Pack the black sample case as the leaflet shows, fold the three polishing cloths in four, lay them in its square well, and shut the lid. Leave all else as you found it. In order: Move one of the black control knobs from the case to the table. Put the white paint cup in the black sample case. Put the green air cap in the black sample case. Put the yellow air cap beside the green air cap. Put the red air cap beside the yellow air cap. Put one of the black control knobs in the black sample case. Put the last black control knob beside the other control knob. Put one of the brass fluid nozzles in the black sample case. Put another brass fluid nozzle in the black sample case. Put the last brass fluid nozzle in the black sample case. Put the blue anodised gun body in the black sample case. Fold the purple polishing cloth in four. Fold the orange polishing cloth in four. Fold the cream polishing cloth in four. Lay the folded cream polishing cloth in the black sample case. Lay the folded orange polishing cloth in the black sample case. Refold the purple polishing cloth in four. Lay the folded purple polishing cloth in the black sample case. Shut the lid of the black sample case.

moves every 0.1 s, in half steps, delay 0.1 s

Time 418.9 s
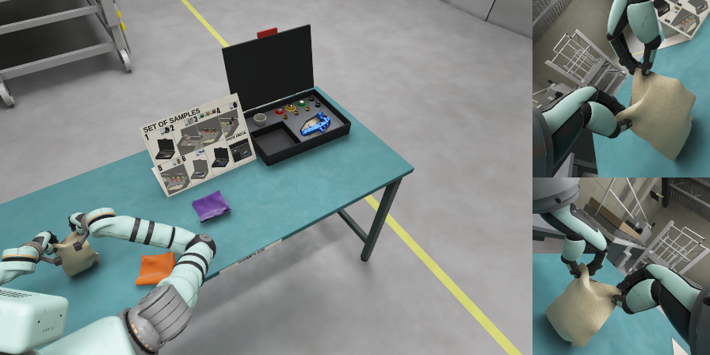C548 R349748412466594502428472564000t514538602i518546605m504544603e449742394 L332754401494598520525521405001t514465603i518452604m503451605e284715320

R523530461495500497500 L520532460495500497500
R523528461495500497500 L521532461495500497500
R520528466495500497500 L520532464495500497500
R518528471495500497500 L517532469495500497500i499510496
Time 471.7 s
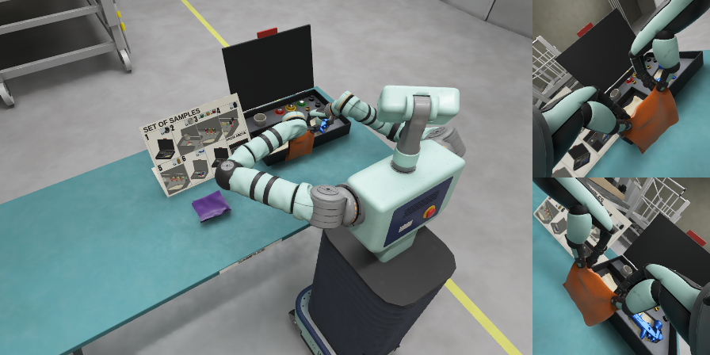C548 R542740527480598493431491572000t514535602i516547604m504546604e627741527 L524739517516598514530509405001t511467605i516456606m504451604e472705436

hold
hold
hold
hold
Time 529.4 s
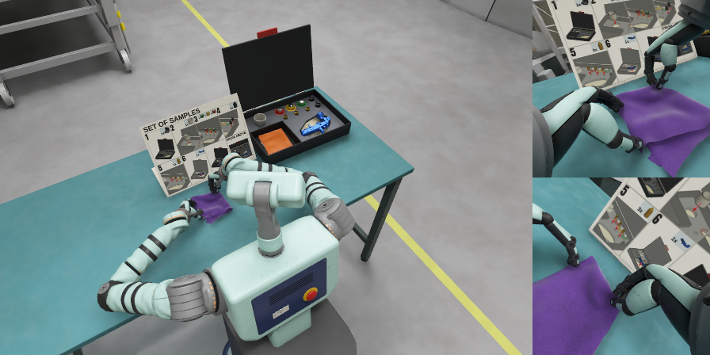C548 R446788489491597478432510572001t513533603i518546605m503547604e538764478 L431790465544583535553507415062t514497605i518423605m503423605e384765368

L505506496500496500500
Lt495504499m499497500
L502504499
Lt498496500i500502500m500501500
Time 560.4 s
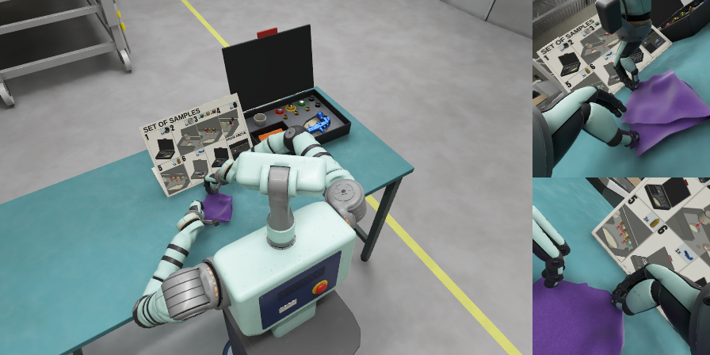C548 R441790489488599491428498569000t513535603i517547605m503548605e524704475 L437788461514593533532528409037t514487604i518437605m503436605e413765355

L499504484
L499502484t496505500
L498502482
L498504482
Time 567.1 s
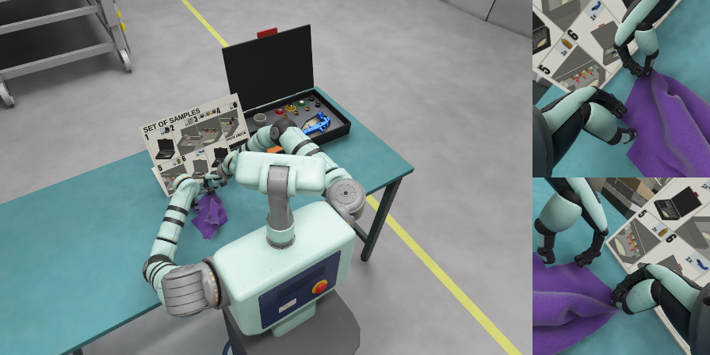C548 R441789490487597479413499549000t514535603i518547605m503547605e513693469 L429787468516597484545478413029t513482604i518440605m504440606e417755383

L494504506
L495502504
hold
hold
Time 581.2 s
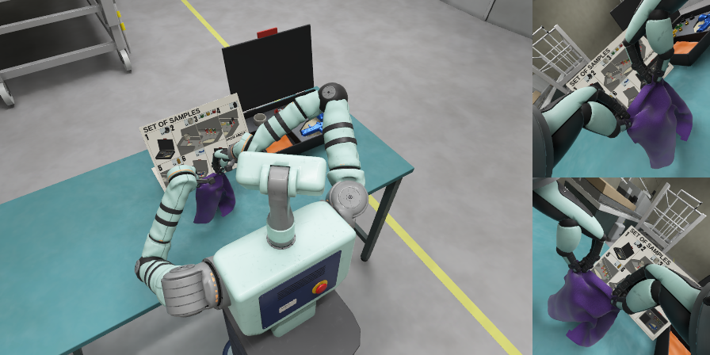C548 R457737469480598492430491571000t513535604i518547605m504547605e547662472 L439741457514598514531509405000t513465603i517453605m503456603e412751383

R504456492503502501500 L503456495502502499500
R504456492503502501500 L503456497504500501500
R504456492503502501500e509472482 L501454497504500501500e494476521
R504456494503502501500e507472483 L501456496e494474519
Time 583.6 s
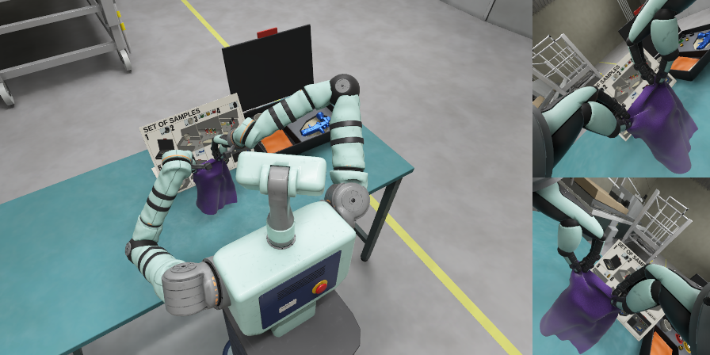C548 R458717467477597497434487574000t513535604i518546605m504547605e552650464 L439721457515597518529513405000t513465603i517453605m503456603e407738391

hold
hold
hold
hold
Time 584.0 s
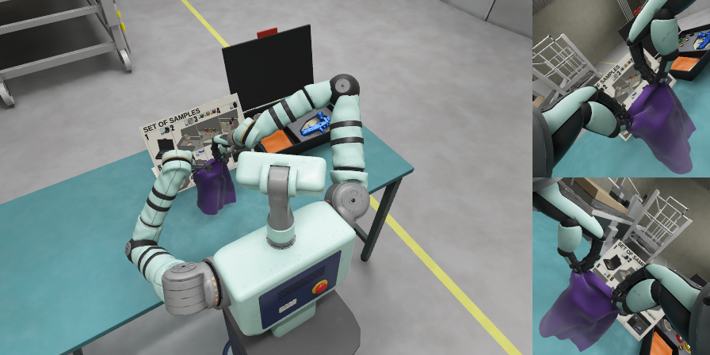C548 R458717467477597497434487574000t513535604i518546605m504547605e552650464 L439721457515597518529513405000t513465603i517453605m503456603e407738391

hold
hold
R492500513 L493498511
R484502528 L485502526
R481504532 L481504532
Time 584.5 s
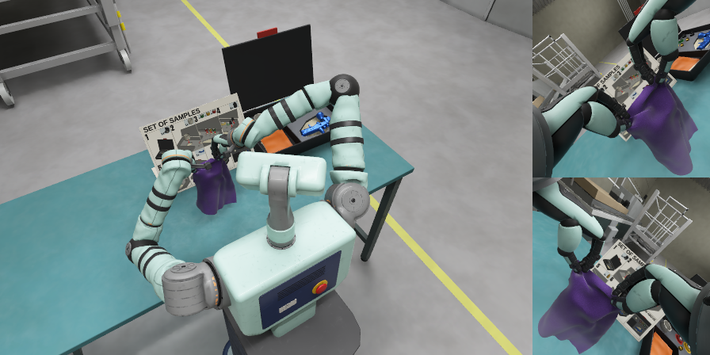C548 R457718469477597497434487574000t513535604i518546605m504547605e551650465 L439721458515597518529513405000t513465603i517453605m503456603e407738392

R481504532 L481502532
R483502531 L483502531e516506510
R482502529 L482502529e516506510
R482502529501500502500 L484502527503498501500
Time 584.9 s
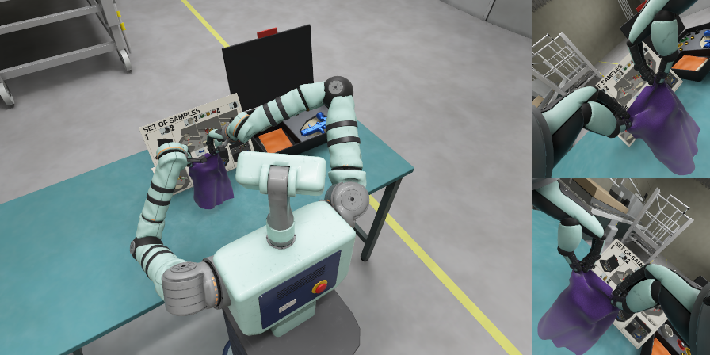C548 R453719476477597497433487574000t513535604i518546605m504547605e548653467 L434723466515597518529513405000t513465603i517453605m503456603e410739394

R484504528 L484504527
R487506523 L485506524
R487508519 L487506519
R489508516 L490508516
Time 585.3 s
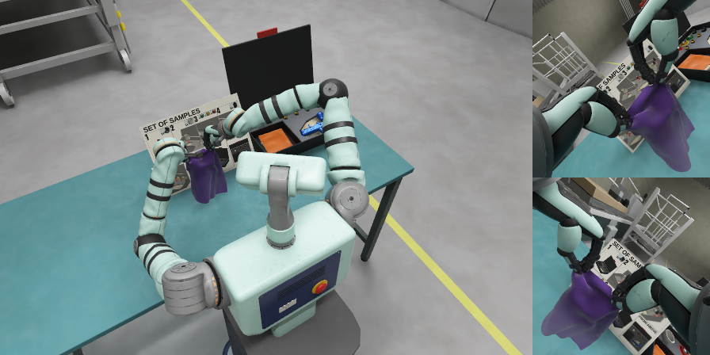C548 R449720482477597497433487573000t513535604i518546605m504547605e545656468 L431724472515597518530514405000t513465603i517453605m503456603e412739395

R490508516 L490508516
R490508516 L490508516
R490508516e486508503 L490508514
R493510511 L493510511
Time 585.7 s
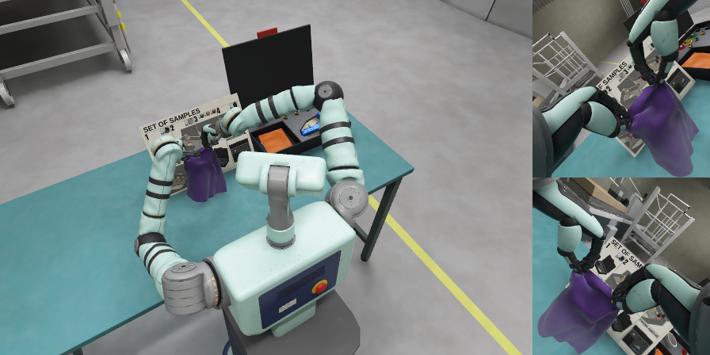C548 R446723487477597497433487573000t513535604i518546605m504547605e543659470 L428727477514597519530514405000t513465603i517453605m503456603e412739395

R497512505 L496512506
R503514495 L503514495
R510516484 L510516484
R515516476 L515516474
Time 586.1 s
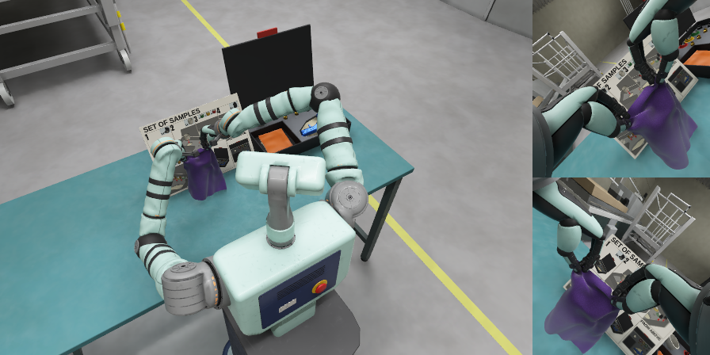C548 R445726489477597497433487573000t513535604i518546605m504547605e541661470 L426730478514597519530514406000t513465603i517453605m503456603e412740394

R518518471 L518518471
R517520469 L518518471
R517520469 L518518471
R517518469 L516518472
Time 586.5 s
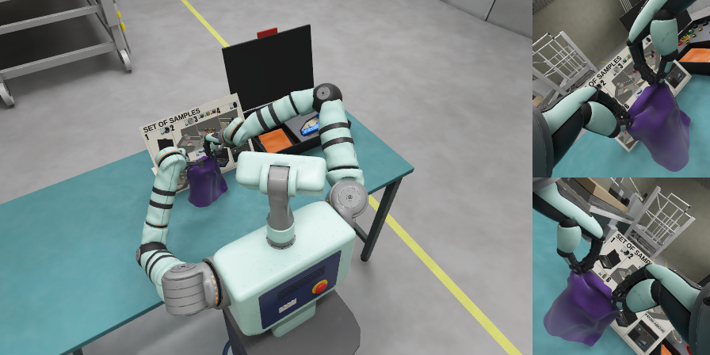C548 R448731484476597497434486573000t513535604i518546605m504547605e543662471 L430735473514597519530514406000t513465603i517453605m503456603e413746390

R518516471 L518518471
R520516470 L517516469
R519518468 L517516469
R517518469 L517516469e511522482
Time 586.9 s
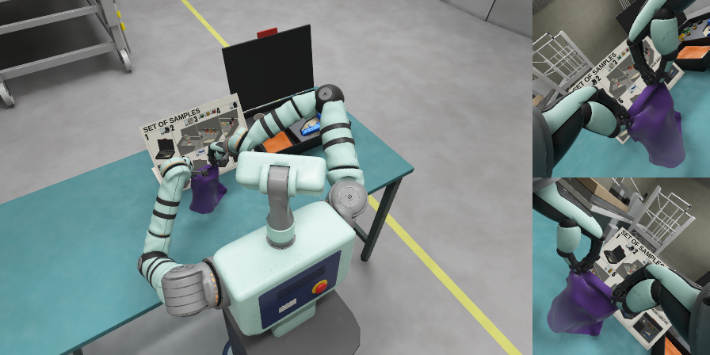C548 R453736477476597497434486573000t513535604i518546605m504547605e545664472 L434740466514597519530515406000t513465603i517453605m503456603e414751385

R517516469 L518516471
R517516469 L518516471
R519518468e499506503 L518518471
R519520468 L518518471
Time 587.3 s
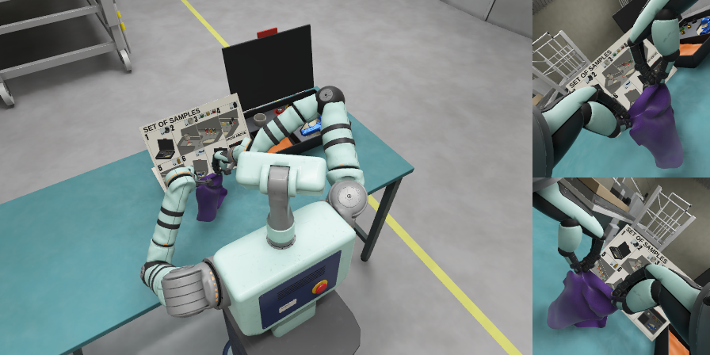C548 R456740471476597497434486573000t513535604i518546605m504547605e546666474 L437743461514597519530515406000t513465603i517453605m503456603e416756381

R517520469 L517518469
R517520469 L517520469
R518522471 L518520471
R518522471 L518520471
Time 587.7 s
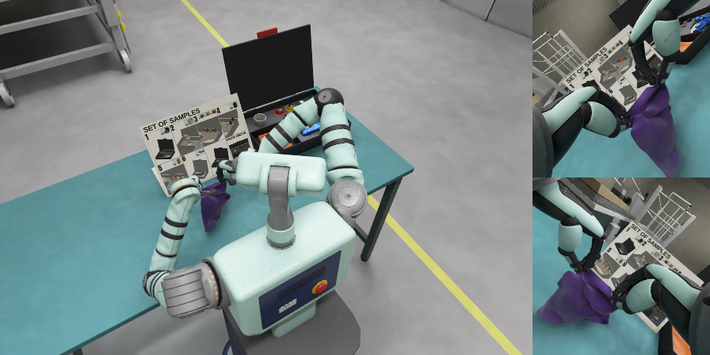C548 R460745464476597497434486574000t513535604i518546605m504547605e545668475 L441749454514597519530515406000t513465603i517453605m503456603e418761375

R519520468 L516522472
R517520469 L516522472
R518522471 L516520472
R516522473e486514503 L516518472
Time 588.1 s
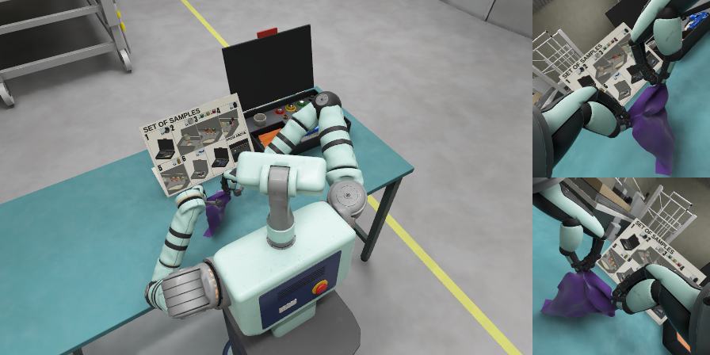C548 R464750459476597497434486573000t513535604i518546605m504547605e544673476 L445754448514597519530514406000t513465603i517453605m503456603e419765369

R516520472 L516520473
R516520472 L516520473
R515520474 L515518474
R515520476 L513520477
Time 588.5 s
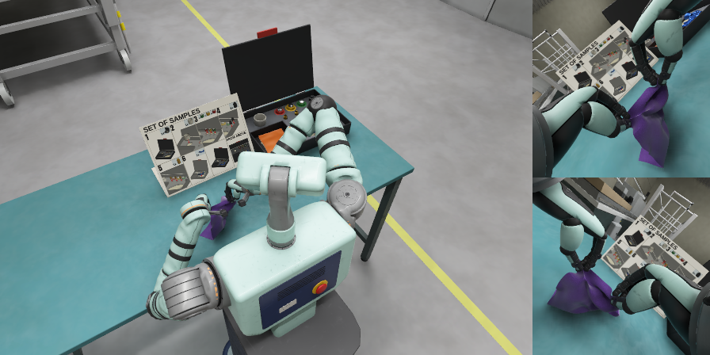C548 R468756452476597497434486573000t513535604i518546605m504547605e541676477 L449759442514597519530514406000t513465603i517453605m503456603e421768362

R515518476 L513520477
R513516477 L514516479
R510514480 L511512482
R508510487 L508508485
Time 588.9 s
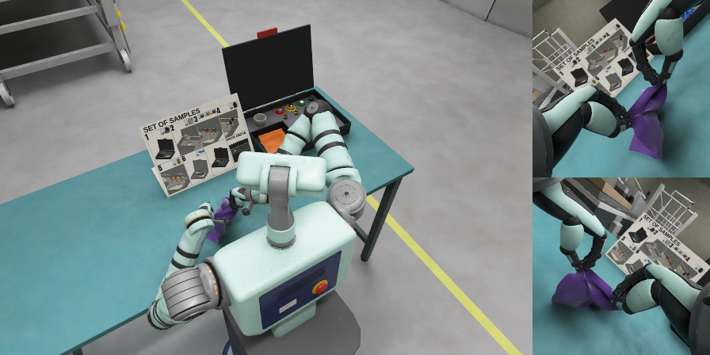C548 R471760447476597497434486573000t513535604i518546605m504547605e539682478 L451764437514597519530514406000t513465603i517453605m503456603e422770356

R506506492 L507506489
R504500494
hold
R501498497
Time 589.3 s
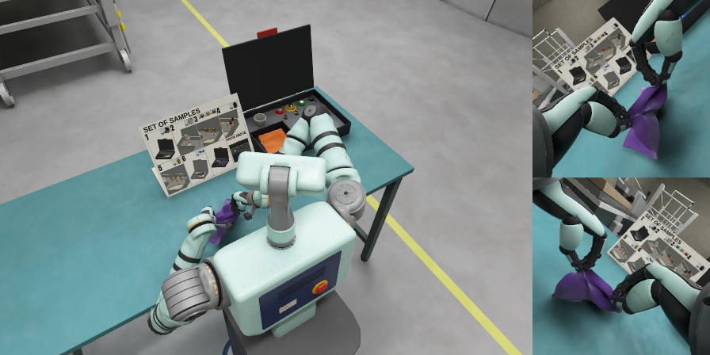C548 R472762445476597497434486573000t513535604i518546605m504547605e538684478 L453766435514597519530514406000t513465603i517453605m503456603e423771353

hold
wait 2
R503486514 L505486515498500501500
R506474532499500498500e535466499 L506476532497500499500e508500529
R511472539497500499500e543460496 L508472537497500499500e512492555
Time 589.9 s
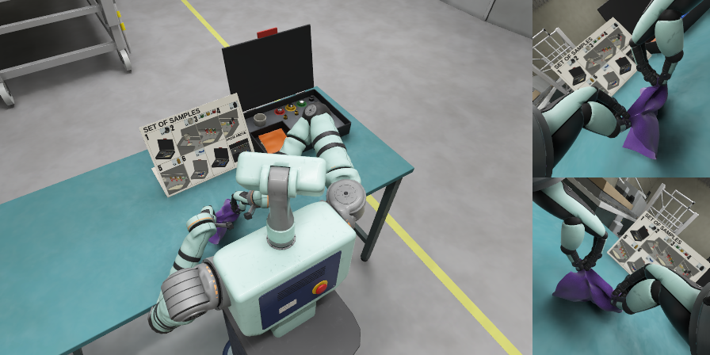C548 R472762446477597497433486573000t513535604i518546605m504547605e539683478 L453765436514597518530514405000t513465603i517453605m503456603e424771356

R510474537497500499500 L510470537497500499500
R508474537497500499500 L510474537497500499500
R506474538497500499500 L508474537e492476551
R506482538497500499500 L506482538497500499500e475468546
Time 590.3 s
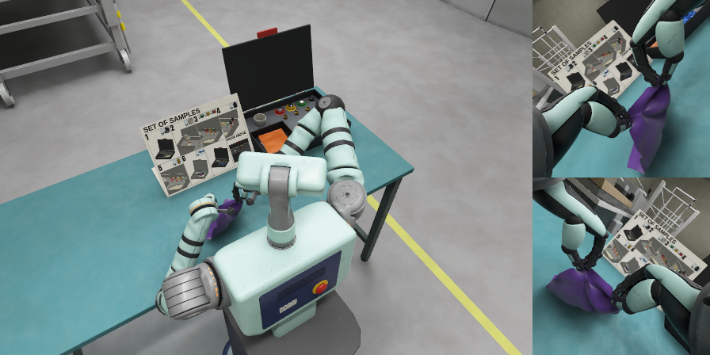C548 R474756455478597495433489574000t513535604i518546605m504547605e549675477 L455759445516597516530511405000t513465603i517453605m503456603e427769368

R505488540497500499500 L505488540e484472541
R506492542497500499500 L506490542499500498500
R506494544497500499500 L506492542497500499500
R506494544497500499500 L506494542497500499500e489472535
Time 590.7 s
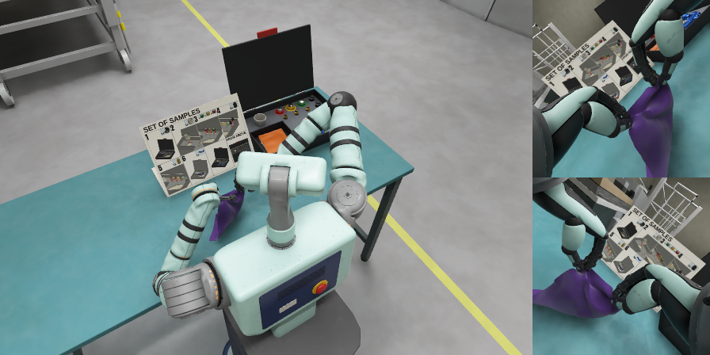C548 R475754465479597492433491574000t513535604i518546605m504547605e557672476 L456757455517598514530509405000t513465603i517453605m503456603e424763378

R506494542497500499500 L506494542499500498500e476464535
R506494542497500499500 L503496541499500498500e485468532
R503496541497500499500 L501496542497500499500
R501500540497502499500 L501498540497500499500
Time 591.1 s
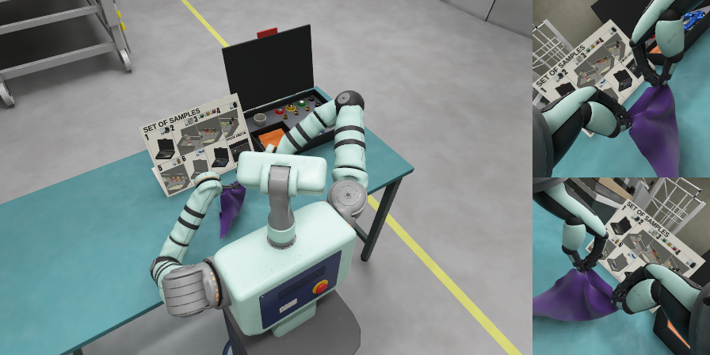C548 R476753474480597490433494574000t513535604i518546605m504547605e561671476 L457756464517598512530506405000t513465603i517453605m503456603e422756386

R501504540497502497500 L500504538499500498500e491474524
R500506538 L498506539499500498500e482468523
R498508539499500498500 L496508539499500498500e491472524
R498508539497500499500 L498508539499500498500e501478523
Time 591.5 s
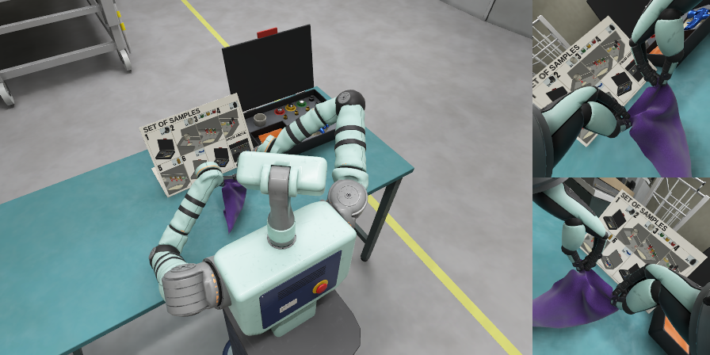C548 R476755484481597488433497574000t513535604i518546605m504547605e561671475 L457758475519598509530503405000t513465603i517453605m503456603e420750392

R497506537497500499500t500507498 L499508536497500499500e499472523
R498504532t500506498 L498506532e492468521
R499504528499500498500 L496504527499500498500e495476516
R498504520 L497502518e502486512
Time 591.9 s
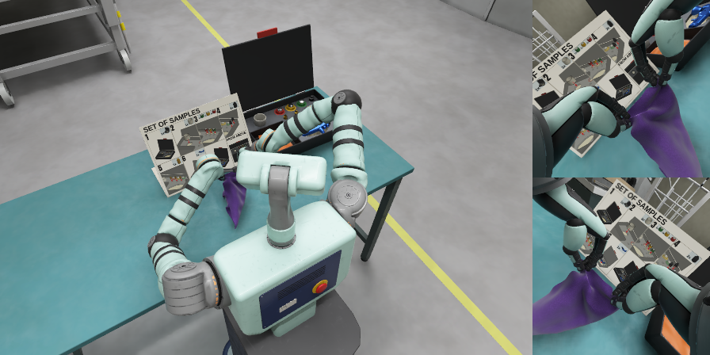C548 R476757493483597486433499574000t513535604i518546605m504547605e559670476 L457760483520598507530501405000t513465603i517453605m503456603e420744397

R499500511500500500500 L499500511
R501498502
hold
hold
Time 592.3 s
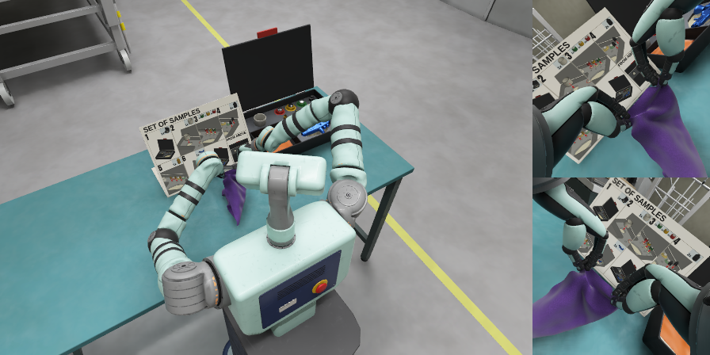C548 R476758497483597485433500574000t513535604i518546605m504547605e557670476 L456761487521598507530500405000t513465603i517453605m503456603e420742399

hold
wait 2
L499498496
R499498496 L497498497
hold
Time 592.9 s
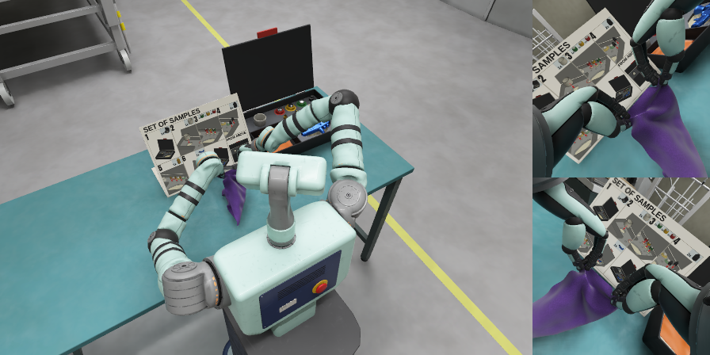C548 R476758497483597485433500574000t513535604i518546605m504547605e557670476 L456761487521598507530500405000t513465603i517453605m503456603e420742399

R499496496
hold
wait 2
R506484492 L507478489
R514472485 L515460482
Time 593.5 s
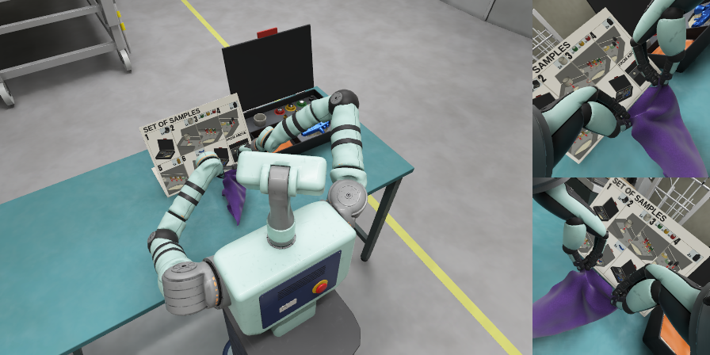C548 R476758497483597485433499574000t513535604i518546605m504547605e557670476 L456761487521598507530501405000t513465603i517453605m503456603e420742399

R518468484 L519454481
R518468484e522484491 L517454482
R516468484e522486491 L517456482
R514468485e522488491 L518456484
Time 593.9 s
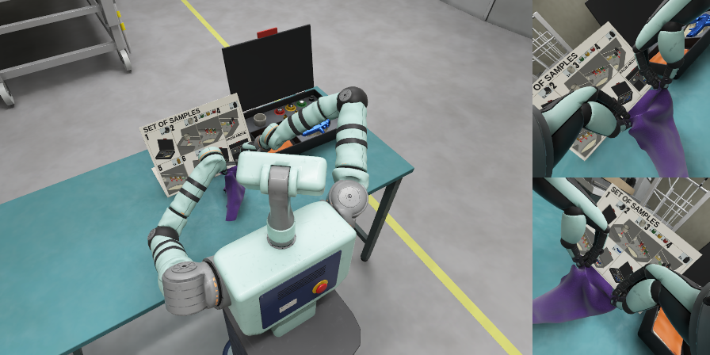C548 R480751494483597486433499574000t513535604i518546605m504547605e562666474 L460751483521598507530501405000t513465603i517453605m503456603e420740400

R514468485e527492491 L516456484e492472515
R516468484e524490490 L515456482e482460515
R516468484e521484487 L515454482e490464514
R515468482e519486487 L515454480
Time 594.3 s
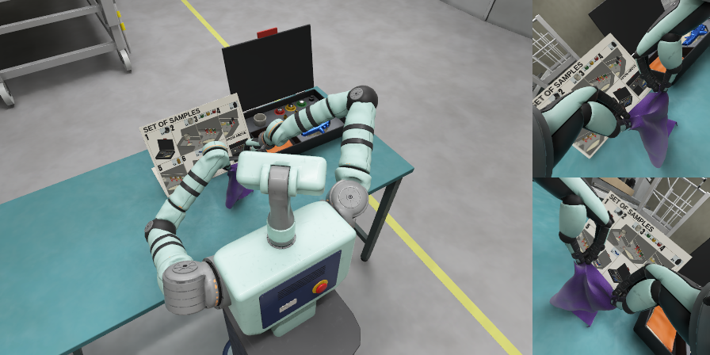C548 R483744491483597485433499574000t513535604i518546605m504547605e569664471 L464742480520598507530501405000t513465603i517453605m503456603e419734403

R515468482e524494490 L516456480
R515470482e528500491 L519458481
R516472480e528498489 L520458479
R518472477 L520460477
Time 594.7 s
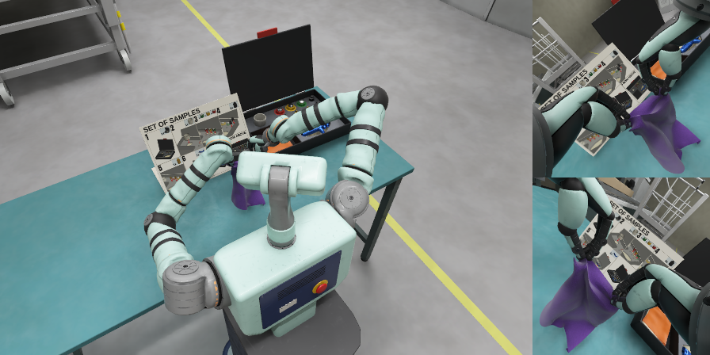C548 R486739488483597486433499574000t513535604i518546605m504547605e575662468 L468734477520598507530501405000t513465603i517453605m503456603e419729406

R520472477 L520460477
R521472474 L520462477
R521474474 L519462475
R519474475t500507498 L521462474
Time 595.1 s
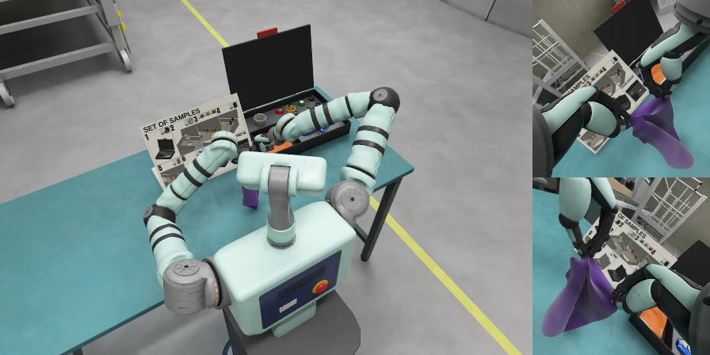C548 R492732483483597486433499574000t513535604i518546605m504547605e582661465 L473725471520598507530501405000t513465603i517453605m503455603e420723409

R519474475t500506498 L522462476
R521474474 L520462477
R519474475 L521460474
R520474477 L521462474
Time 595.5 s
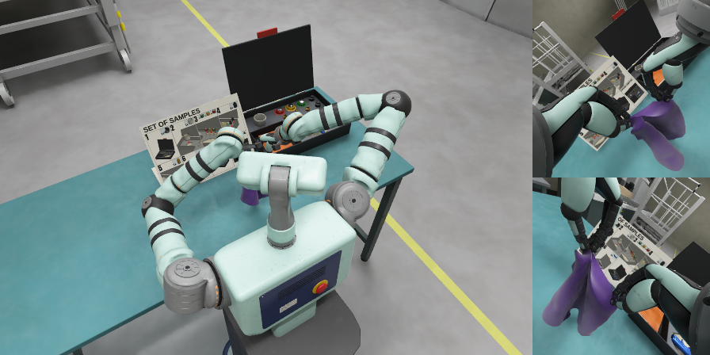C548 R496727478483597486433499574000t513535604i518546605m504547605e589660460 L478717467520598507530501405000t513465603i517453605m503455603e420715411

R518476477 L518466477e504466507
R515480480 L513470483e506474506
R510484486 L510478486e506480504
R505490490 L505486490
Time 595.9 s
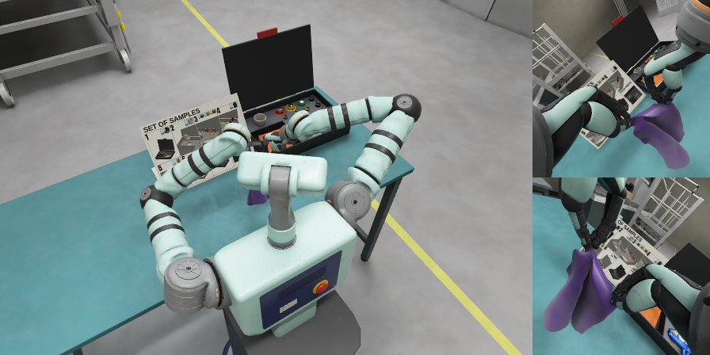C548 R500723474483597485433499574000t513535604i518546604m504547605e595661457 L482710463520598507530501405000t513465603i517454605m503455603e420706413

R502494493 L502490493
hold
hold
R499496498
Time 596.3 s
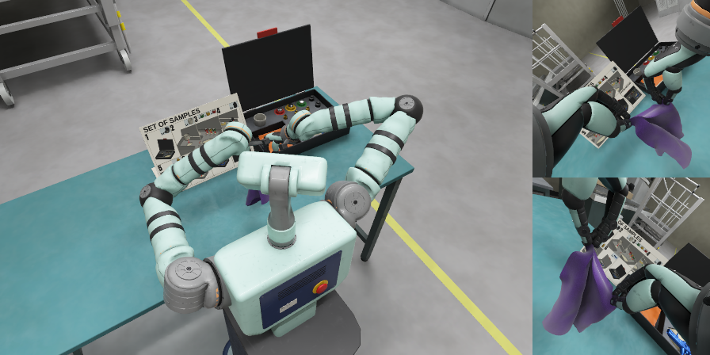C548 R501722473483597485433499574000t513535604i518546604m504547605e596661456 L483709462520598507530500405000t513465603i517454605m503455603e420704413

hold
hold
hold
hold
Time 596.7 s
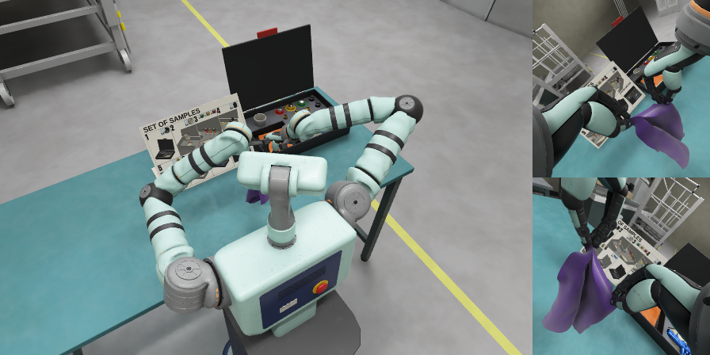C548 R501722473483597485433499574000t513535604i518546604m504547605e596661456 L483709462520598507530501405000t513465603i517454605m503455603e420704413

hold
hold
hold
hold
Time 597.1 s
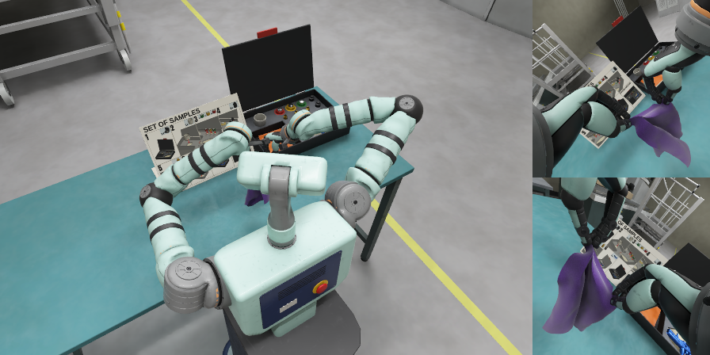C548 R501722473483597485433499574000t513535604i518546604m504547605e596661456 L483709462521598507530500405000t513465603i517454605m503455603e420704413

hold
hold
hold
hold
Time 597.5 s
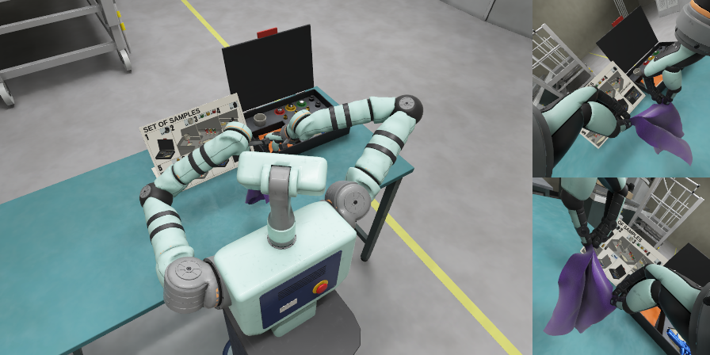C548 R501722473483597485433499574000t513535604i518546604m504547605e596661456 L483709462521598507530501405000t513465603i517454605m503455603e420704413

hold
hold
hold
hold
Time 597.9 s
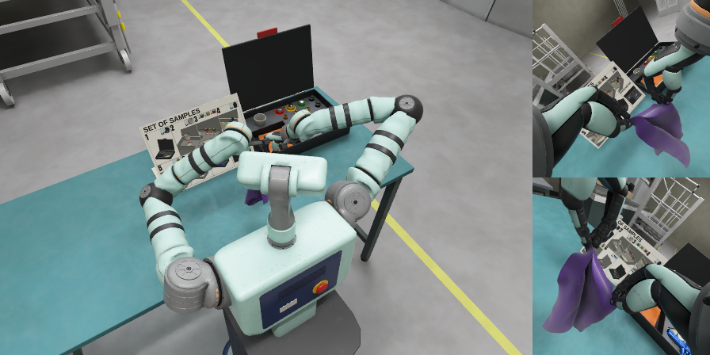C548 R501722473483597485433499574000t513535604i518546604m504547605e596661456 L483709462521598507530501405000t513465603i517454605m503455603e420704413

hold
hold
hold
hold
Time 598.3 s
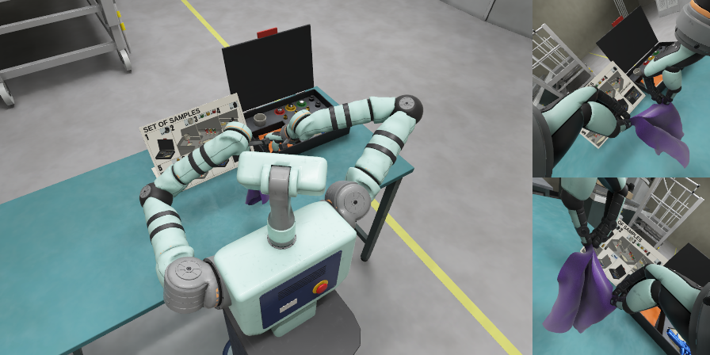C548 R501722473483597485433499574000t513535604i518546604m504547605e596661456 L483709462521598507530501405000t513465603i517454605m503455603e420704413

hold
hold
hold
R493512492 L491512492
R485526488 L484526489
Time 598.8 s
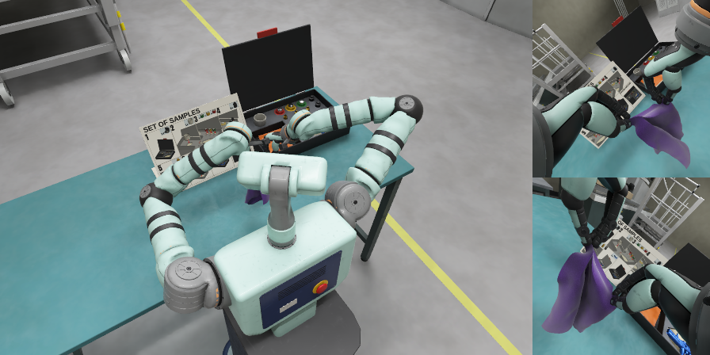C548 R501722473483597485433499574000t513535604i518546604m504547605e596661456 L482710462520598507530501405000t513465603i517454605m503455603e420704413

R481528487 L481530487
R479528488 L479530486
R476528485 L473528484e482538483
R469528483 L468528481e478542478
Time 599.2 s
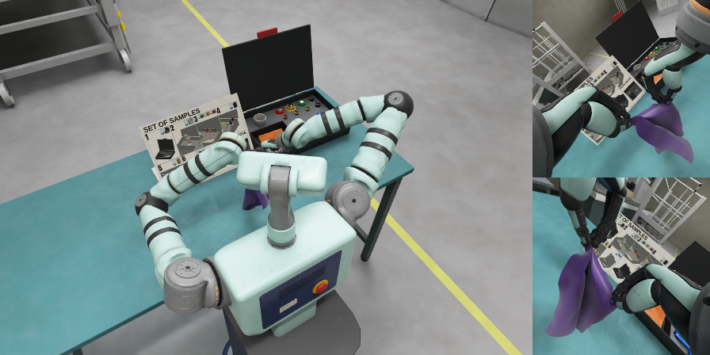C548 R496729471483597485433500574000t513535604i518546604m504547605e590660460 L478717460521598507530501405000t513465603i517454605m503455603e416711410

R464526480t500507498i500495499 L463528478e472538473
R461526479t500509496i499494498m500497498 L460528480e472538471
R461526479500500500500t501511495i499492497m500496498e439498525 L460526480e475538468
R461526479t501513495i499491497m500495498 L461526479498500501500e477538468
